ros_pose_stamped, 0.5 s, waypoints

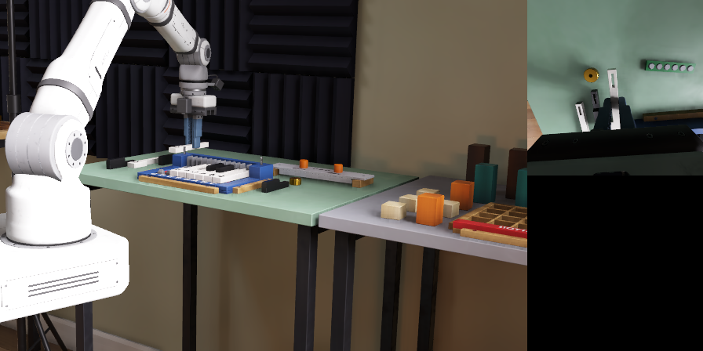R 603 314 832, -1 -1 -100, 25 -97 1, 11. Base. Camera -552 -1255 1119, 65 73 -18, 75 -66 3
pose: {position: {x: 0.6035, y: 0.3141, z: 0.8322}, orientation: {x: 0.992, y: 0.125, z: -0.005, w: 0.003}}
gripper: {position: 0.0113}
base: {forward: 0.0000, left: 0.0000, turn_left: 0.000}

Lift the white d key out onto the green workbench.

pose: {position: {x: 0.6032, y: 0.3143, z: 0.8235}, orientation: {x: 0.992, y: 0.125, z: -0.004, w: 0.003}}
gripper: {position: 0.0077}
